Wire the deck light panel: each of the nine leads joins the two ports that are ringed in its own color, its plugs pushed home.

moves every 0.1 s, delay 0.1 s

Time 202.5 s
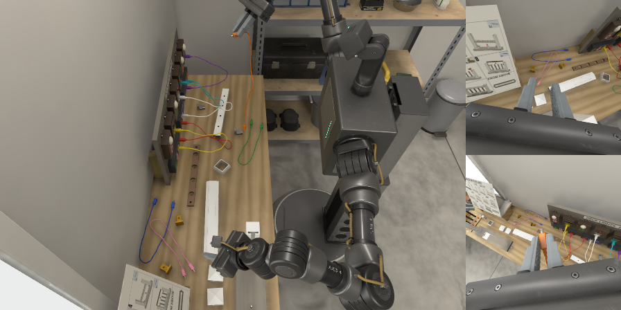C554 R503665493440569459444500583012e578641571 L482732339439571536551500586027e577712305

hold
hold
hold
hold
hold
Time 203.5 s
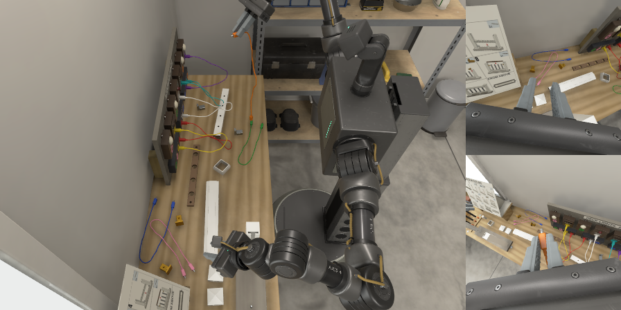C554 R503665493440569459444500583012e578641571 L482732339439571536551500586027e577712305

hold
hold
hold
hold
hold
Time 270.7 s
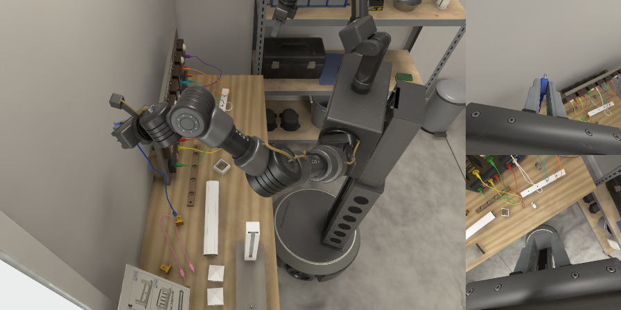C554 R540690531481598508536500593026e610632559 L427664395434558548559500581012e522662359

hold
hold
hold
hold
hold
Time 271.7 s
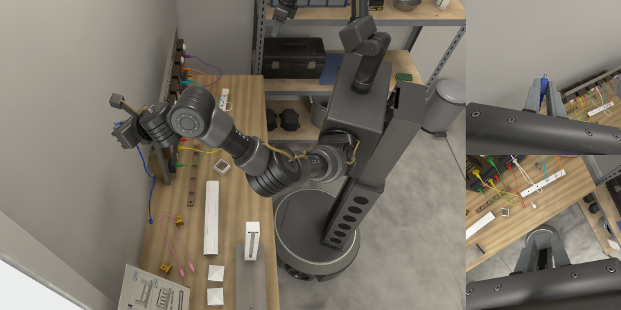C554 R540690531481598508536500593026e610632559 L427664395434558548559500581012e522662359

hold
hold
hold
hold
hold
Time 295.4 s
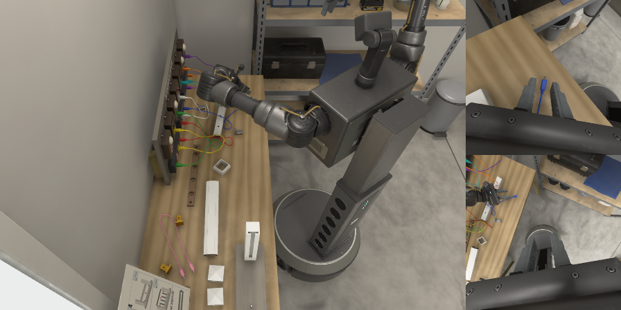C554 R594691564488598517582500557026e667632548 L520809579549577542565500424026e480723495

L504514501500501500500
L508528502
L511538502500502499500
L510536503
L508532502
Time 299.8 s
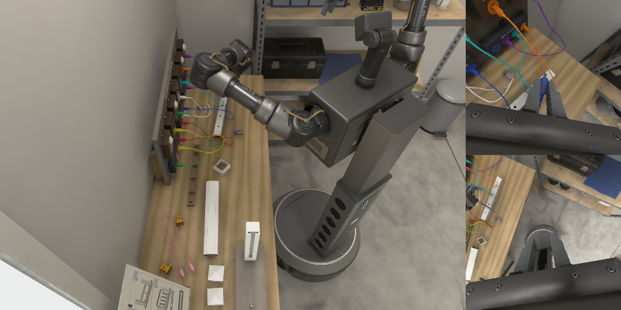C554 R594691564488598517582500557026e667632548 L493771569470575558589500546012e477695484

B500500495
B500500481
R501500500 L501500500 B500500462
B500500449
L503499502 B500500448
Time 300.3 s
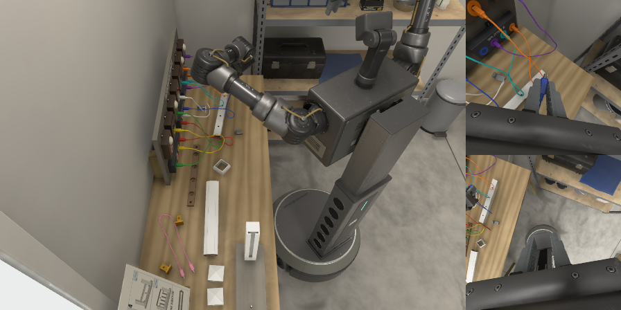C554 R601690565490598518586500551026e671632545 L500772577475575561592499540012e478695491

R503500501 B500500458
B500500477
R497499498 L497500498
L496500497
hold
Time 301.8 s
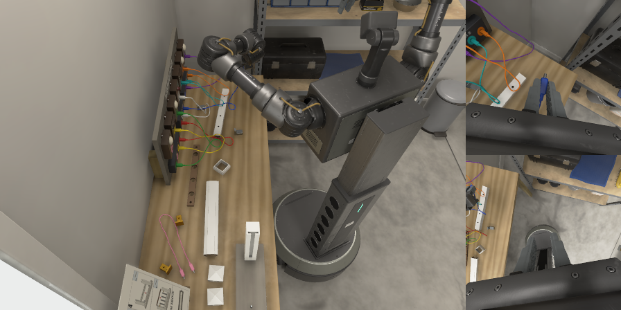C554 R612690567491598519591500542026e681632539 L512772588480575563595500531012e483695508

L465506494500485500500
L458507493500481501500
L455508493500480501500
L455507493500479501500
R501500500 L455508492500479500500e500503501
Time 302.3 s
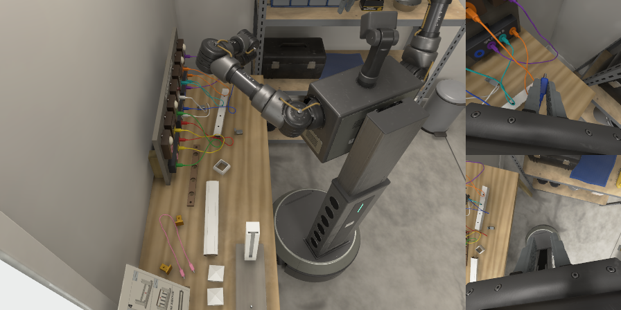C554 R612690567491598519591500542026e681632539 L494775586464575555583500555012e481697507

L456508492500479500500
L458511492500479500500
L460515492500479501500
L464520492500480501500
L469523494500480501500
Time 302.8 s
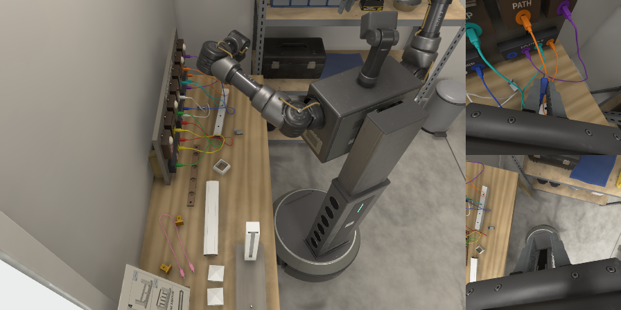C554 R612690567491598519591500542026e681632539 L473780582447575539559500581012e482701508

L473528494500480500500
L477532495500479500500
L479536495500479500500
L481538495500480501500
L482539495500480501500
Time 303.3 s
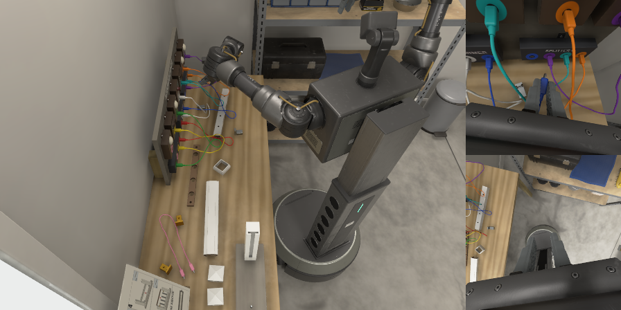C554 R612690567491598519591500542026e681632539 L461795580437575518528500596012e487712516

L483539495500480500500
L482532496500484500500
L481522497500490500500
L484512499
hold
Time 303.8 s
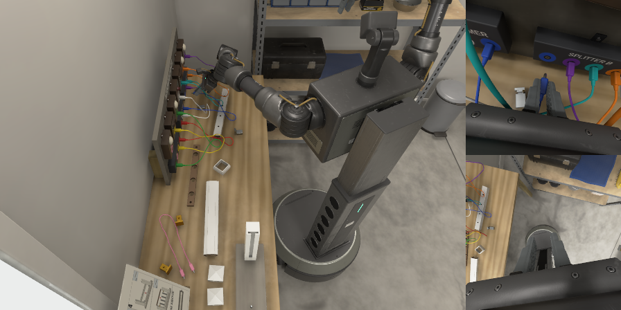C554 R612691567491598519591500542026e681632539 L452811578434575501502500600012e496728525

hold
hold
hold
L492500500500499500500
L485500500
L482500499
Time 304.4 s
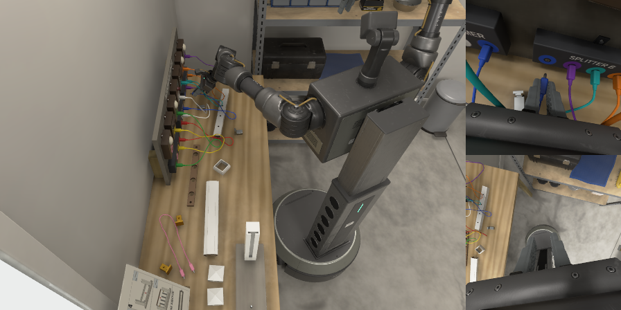C554 R612691567491598519591500542026e681632539 L450811578434575501502500600012e497730525

L484500500
L487499500
L490499500
L494499500
hold
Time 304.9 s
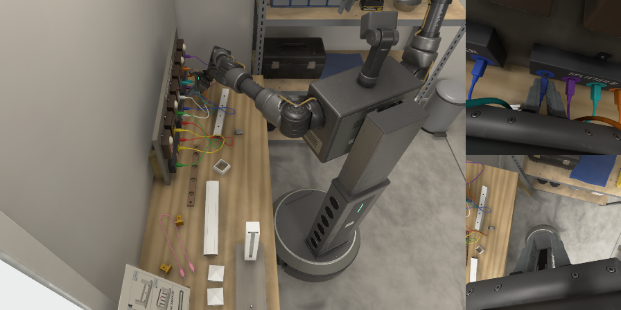C554 R612690567491598519591500542026e681632539 L444812578434576501501500600012e497731525

hold
hold
hold
hold
L491500500
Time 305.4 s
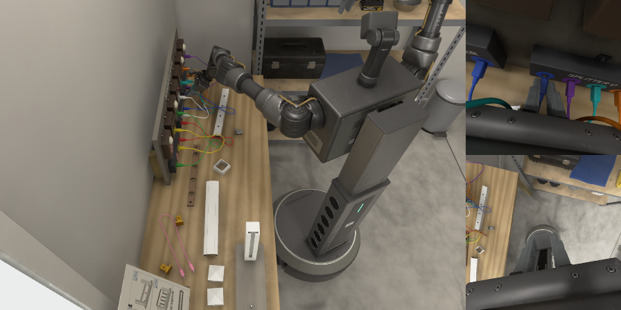C554 R612690566491598519591500542026e681632539 L443811578435576500501500600012e497731525

L487500500
L483500500
L480500500
L483500500
L484500501501500503500
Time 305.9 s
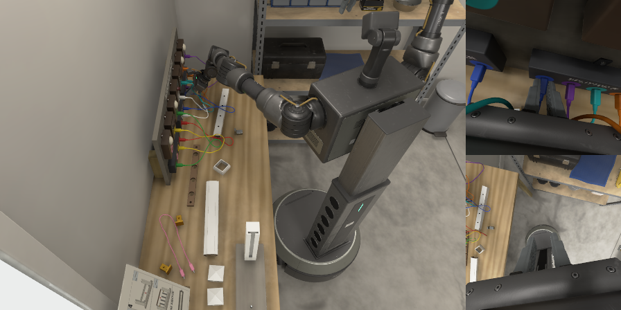C554 R613690566491598519591500542026e681632539 L442811578436577500502501600012e498732525

L489500501
L493500500
L497500500
L499500500
L499500500
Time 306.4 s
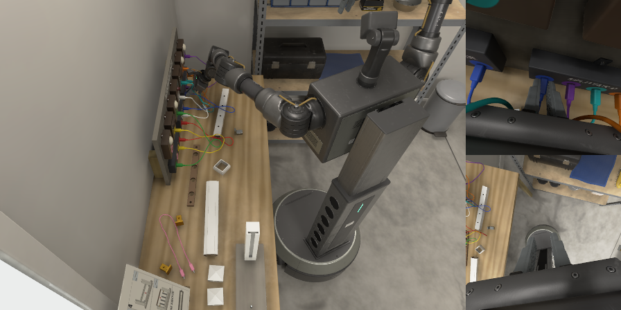C554 R612690567491598519591500542026e681632539 L442811578435576501502500600012e497731524

L499500500
hold
hold
L499500500500500501514
hold
hold
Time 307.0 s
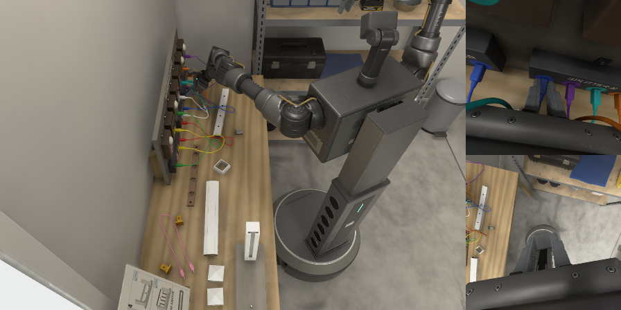C554 R612690567491598519591500542026e681632539 L442811578434575501502500600012e497731524

hold
hold
hold
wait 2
L508492500
L516482500e496480499
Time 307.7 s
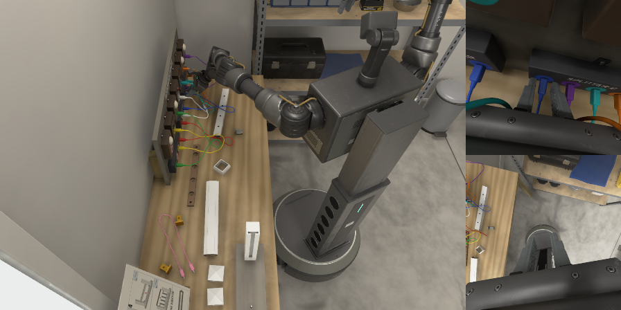C554 R612690567491598519591500542026e681632539 L442811578434575501502500600026e497732525

L526471500
L532465498500499499500
Re500501500 L537462498e499466500
L539460497500500499500e506458504
L539462492e509453503
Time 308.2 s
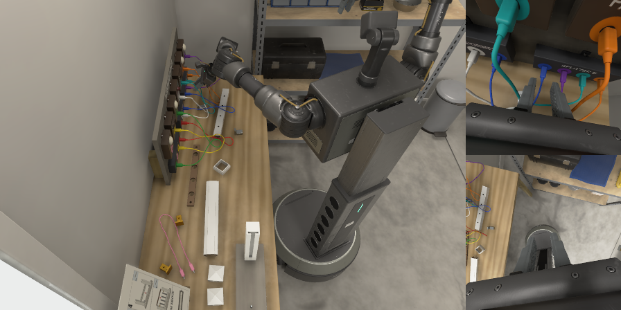C554 R612691567491598519591500542026e681632539 L454798578434575501501500600026e495719524

L540463486e511450501
L539468477500501500500e511448497
L538473470e512448494
L535479462499502500500e514450493
L534483459499502500500e515454492
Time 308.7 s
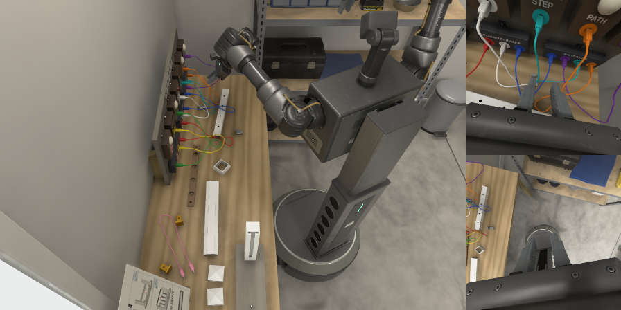C554 R612691567491598519591500542026e681632539 L473782570434575503503499600026e499695523

L533485457499502500500e517457492
L533485457499502499500e516465492
L529486462499502499500e515471493
L524489469e519475496
L514494482499501500500e516483499
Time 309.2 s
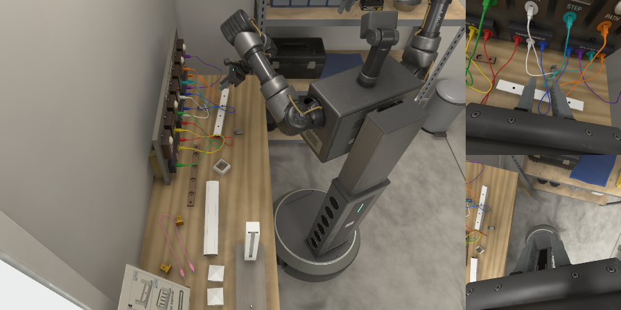C554 R612691567491598519591500542026e681632539 L488774550434575506508499600026e506676519

L505498492499500500500
hold
hold
hold
L501500500 B500500503
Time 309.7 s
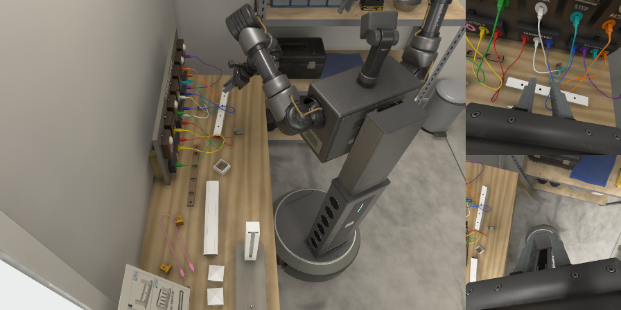C554 R612691567491598519591500542026e681632539 L491773545434575506508500600026e510672519

B500500510
B500500521
L499500499 B500500533
B500500545
R497500499 L498500498 B500500555
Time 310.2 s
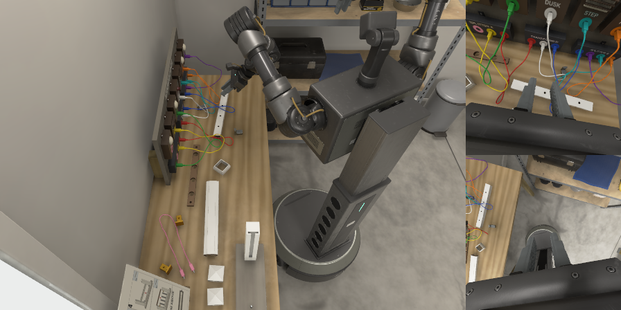C554 R607691566490598518588500547026e677632542 L488773538434575502503500600026e508672513

B500500563
L499500499 B500500570
L500500499 B500500575
L500500499 B500500580
B500500583
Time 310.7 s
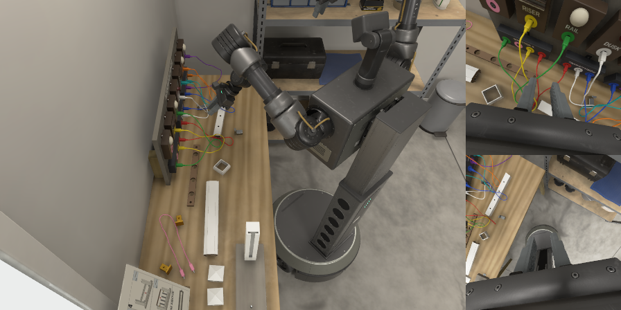C554 R583691560486598516575500566026e657632553 L473773506435575487480500598026e498672486

B500500584
R500499499 L500500499 B500500584
B500500581
B500500576
B500500571
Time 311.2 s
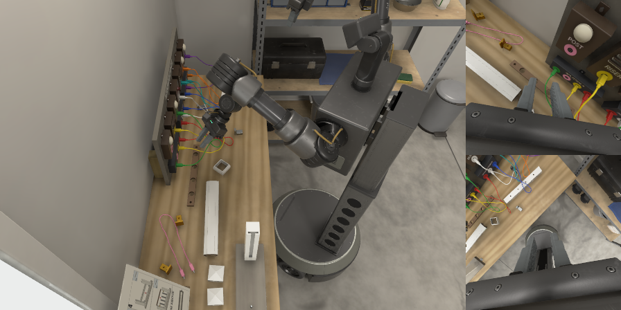C554 R555690545482598511553500585026e628632559 L466773460442575469452500588026e496672449

B500500564
B500500556
L500499501 B500500546
R501500501 L500499502 B500500536
B500500524
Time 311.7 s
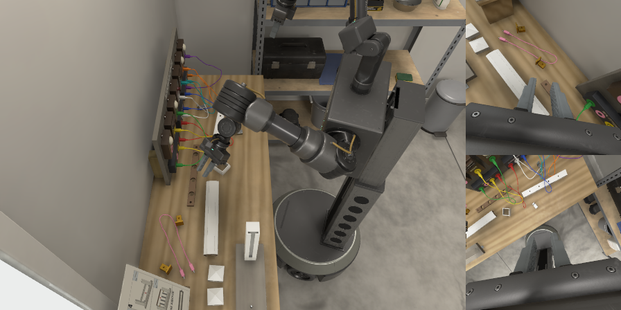C554 R538690528480598507533500594026e606632559 L470773427450575457434500576026e502672422

L501500502 B500500512
R501500502 L500500502
L500500502
R501500501
hold
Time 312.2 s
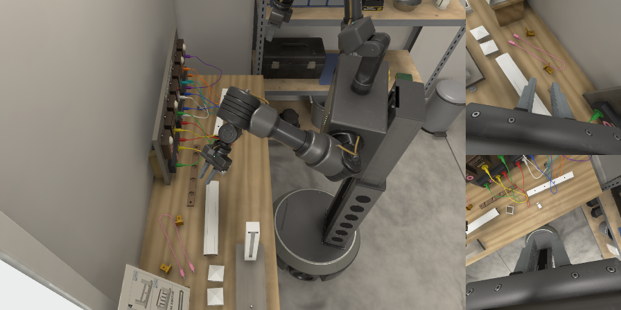C554 R535690525480598506528500596026e602632558 L471773421452575454431500572026e504672417

hold
hold
hold
L500501498500499500500
L498505488501494499500
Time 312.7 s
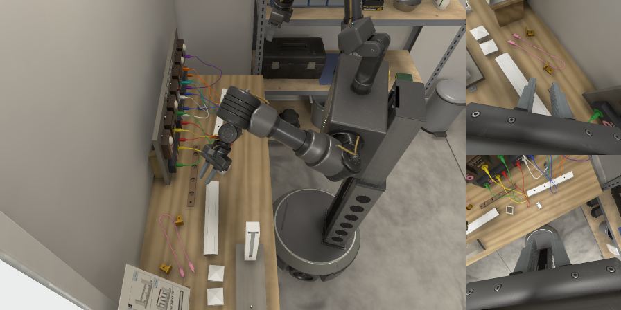C554 R535690525480598506529500596026e602632558 L471773421452575454431500572026e504672418

L495509476502488499500
L493513466502482498500
L492515462503480498500
L492516461503479498500
L493515462503480498500
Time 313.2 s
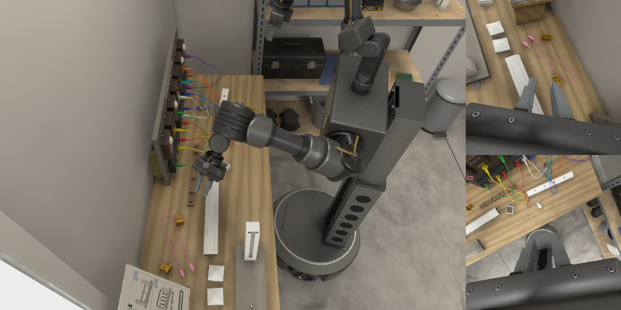C554 R535690525480598506529500596026e602632558 L468778408466578447416500554026e500677409

L493516462503479498500
L493515462503479499500
L492516462503479499500e494521468
L492515462504480500500e495522468
L492516462504480500500e497522468
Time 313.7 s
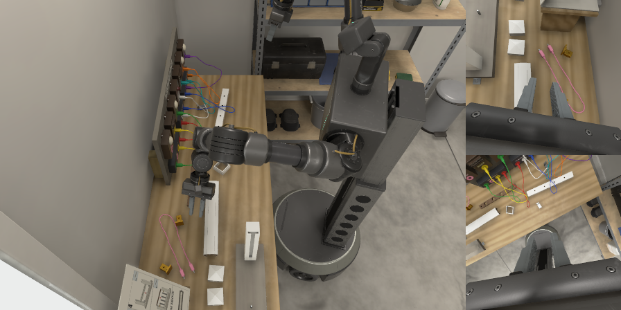C554 R535690525480598506529500596026e602632558 L465785391486581443403500525026e496685395

L493515463503480500500e498522474
L493516464503479500500e498523477
L492516465503479500500e498523481
L493518467504479501500
L494521470504480501500
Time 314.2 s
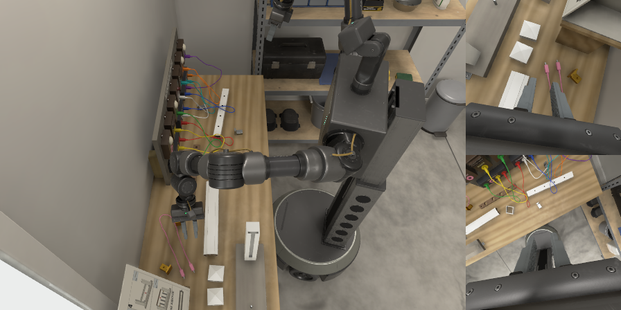C554 R535690525480598506529500596026e602632558 L460794371508585448401501486026e495696382

L496526475503480502500
L498529480503480502500
L500529487502483501500
L500525492502487501500
L500515496501492501500
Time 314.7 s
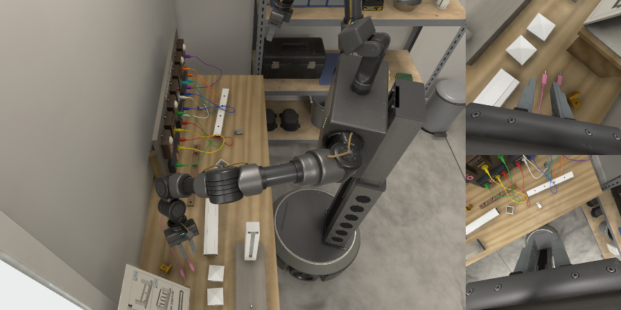C554 R535690525480598506529500596026e602632558 L459805361521588457410500457026e493710379

hold
L500500500
hold
hold
L500514497500501500500
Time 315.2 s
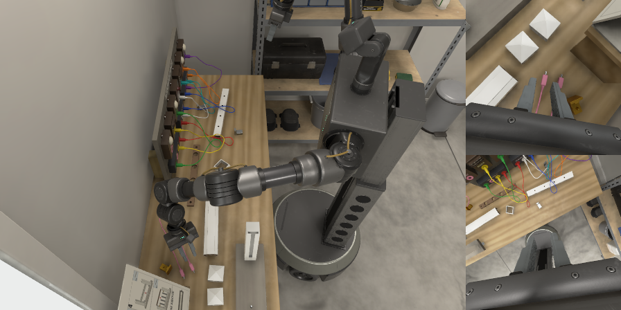C554 R535690525480598506529500596026e602632558 L459809360523588459413500451026e493714379

L500527493e499524499
L501537490500501500500e500533499
L500536490500501500500e502535499
L501532493
L501524495
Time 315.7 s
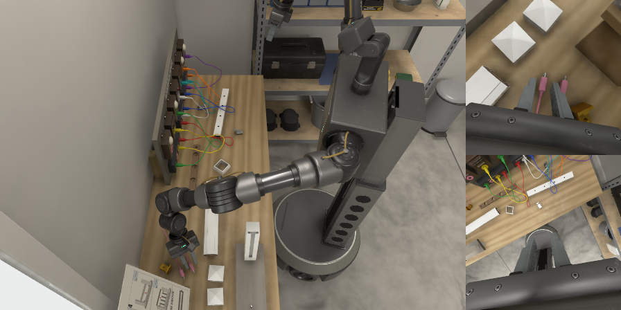C554 R535691525480598506529500596026e602632558 L459823357523588459412500452026e493725379

L501514498
hold
hold
hold
hold
hold
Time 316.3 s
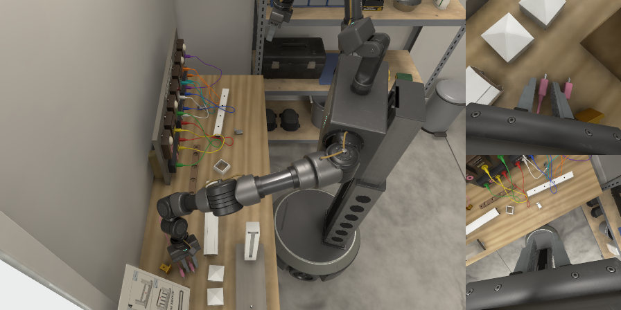C554 R535690525480598506529500596026e602632558 L459828356522588459412500452026e493731380

L500499500
hold
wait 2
L501500500500500500474
hold
hold
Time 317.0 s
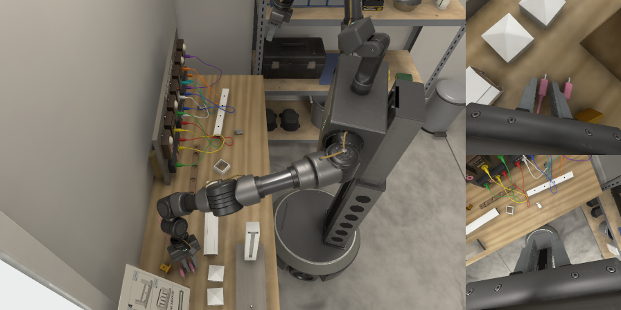C554 R535690525480598506529500596026e602632558 L459828356523588459412500452016e493731380

hold
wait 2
L497484502500505500500
L494467504500510500500
L492450507500514500500
L492443509500516500500
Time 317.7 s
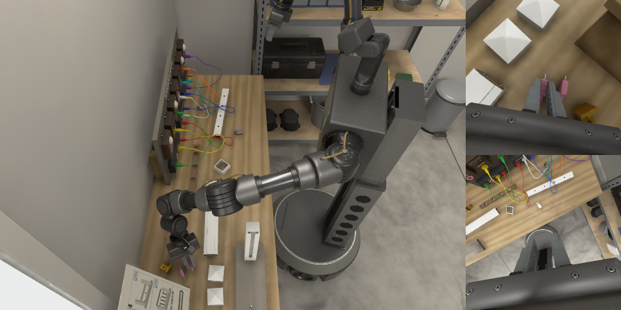C554 R535691525480598506529500596026e602632558 L458822357520588457409500458012e493725377

L492440511500517500500
L492440512500517500500
L493441514499517500500e508454497
L494441515499517499500e510455499
L494441516500518499500e511457500
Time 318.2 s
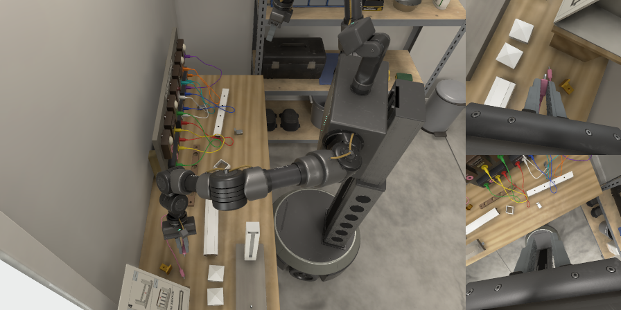C554 R535690525480598506529500596026e602632558 L455797361508588454402500482012e496703372

L494441517500518500500e513458501
L494441517500517500500e515456505
L494441516499517500500e516456508
L493440516500517500500e517458508
L494441517500518500500e519460508
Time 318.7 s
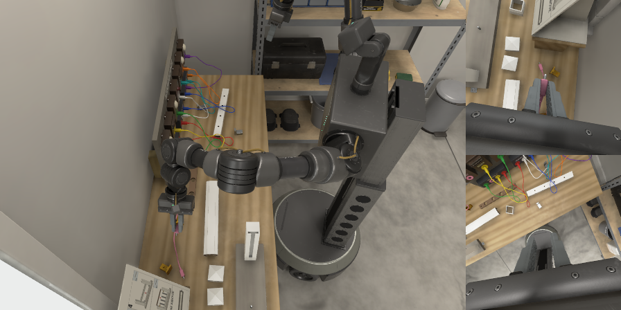C554 R535690525480598506529500596026e602632558 L452768369494588453401500512012e503681373

L495443521500518500500e519462510
L496446526499519500500e520464513
L497453536500521500500e520464519
L499463546500523500500e518469521
L503477555500523500500e512478521
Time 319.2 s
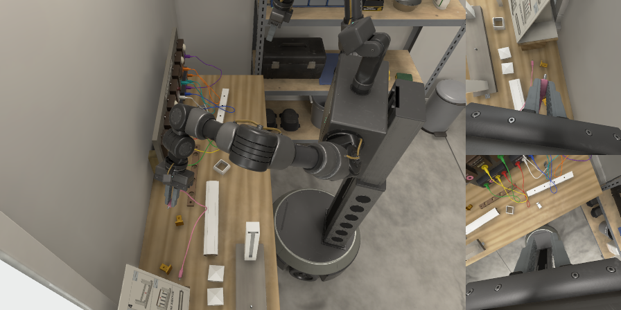C554 R535690525480598506529500596026e602632558 L449738381478588457411500545012e513663379

L506491560500521500500e505487520
L507503561500519500500e500493522
L507510561500518500500e497497524
L507516560500518500500e495501524
L508519560501519500500e493503525
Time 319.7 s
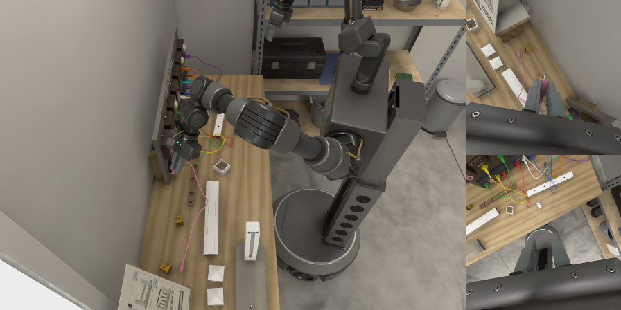C554 R535690525480598506529500596026e602632558 L452734409464587466432500573012e516656390

L508524558501518500500e490508524
L507527556501518500500e486513523
L506533553500518500500
L504536550500519500500
L504541548500518500500
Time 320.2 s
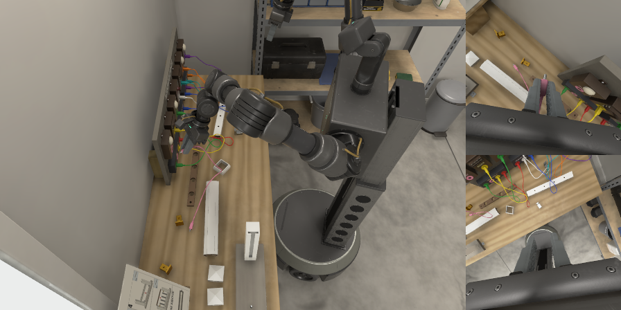C554 R535690525480598506529500596026e602632558 L456746437456587479457500590012e510660402

L504542546501518500500
L502544543501518501500e479535518
L499544538501517501500e477541512
L491543528500516500500e478543506
L483539519500515500500e480543498
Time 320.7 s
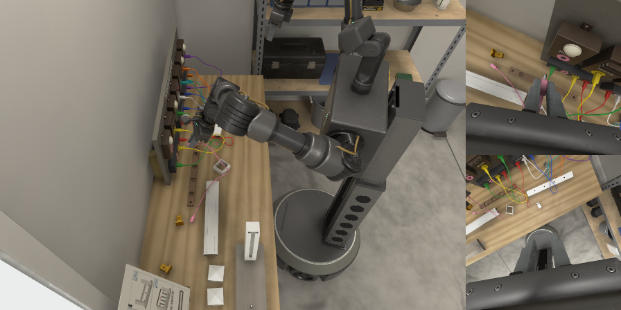C554 R536690525480598506529500596026e602632558 L458767459451587493486500599012e501675413

L477530509500511500500
L477520503501506501500
L485509500
L494503500
hold
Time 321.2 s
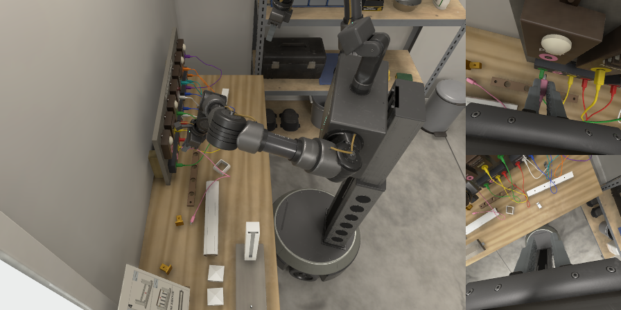C554 R535691525480598506529500596026e602632558 L449780465451587501502500600012e495689413

hold
hold
hold
hold
hold
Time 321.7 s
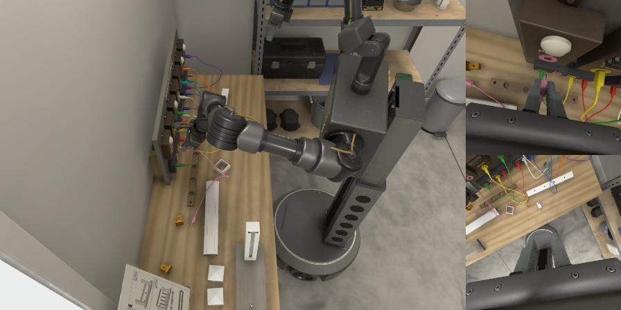C554 R535690525480598506529500596026e602632558 L448780465450587501502500600012e495689413

hold
hold
L491500499
L482500499500500499500
L478500499
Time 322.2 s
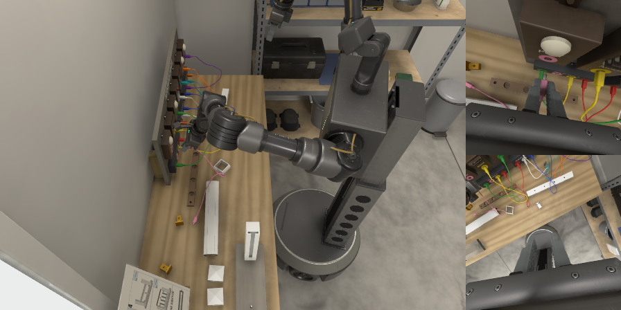C554 R535690525480598506529500596026e602632558 L448780465450587501502500600012e495690413

L481500500e498507501
L484500500e497510499
L486499500e497510499
L483500500e497510500
L480500500500500502500
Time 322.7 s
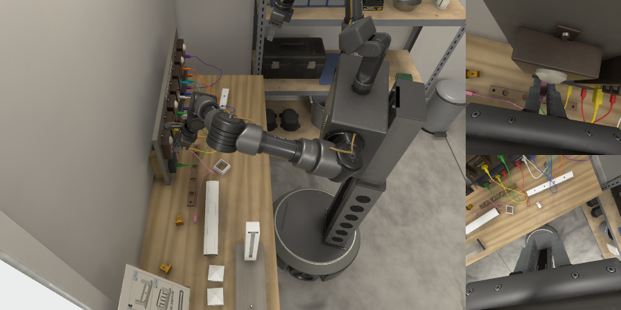C554 R536690525480598506529500596026e602632558 L441780465452588501502500600012e494694413

L481500500500500503500
L485500500
L489500499
L495500499
L498500500
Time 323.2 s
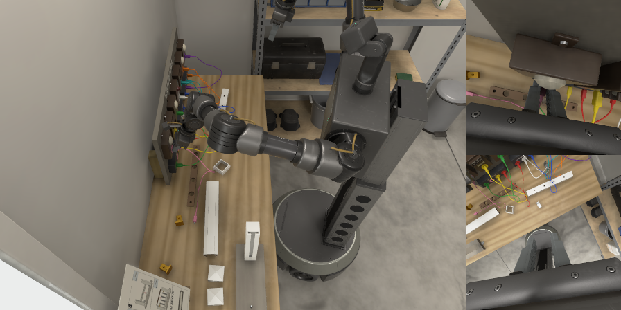C554 R537690525480598506529500596026e602632558 L439780465453589500502501600012e493695414

L500500500
L500500500
hold
hold
L500500500500500501514
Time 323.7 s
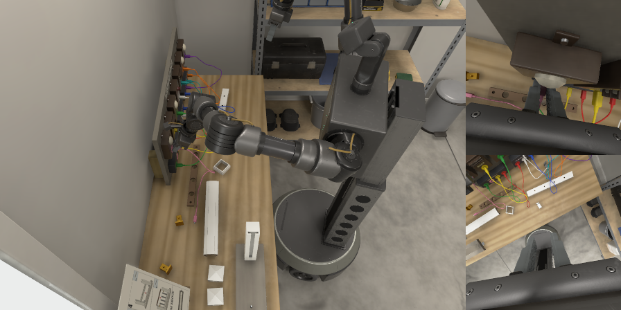C554 R535690525480598506529500596026e602632558 L439780465451587501502500600012e493694413

hold
hold
hold
hold
hold
L507489500500499500500
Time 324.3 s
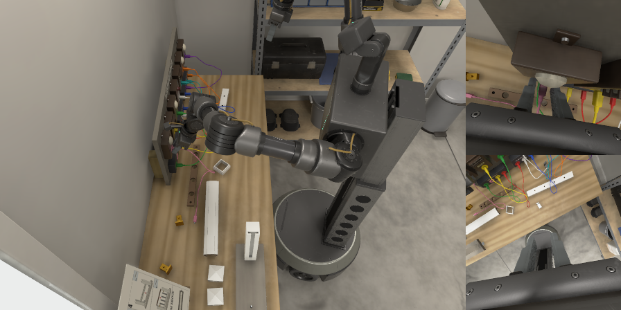C554 R535690525480598506529500596026e602632558 L439780465451587501502500600026e493694412

L515480498500498500500
L525477492500492501500
L530483483500485502500
L528490475500481502500e506483500
L522495468499479502500e507482502
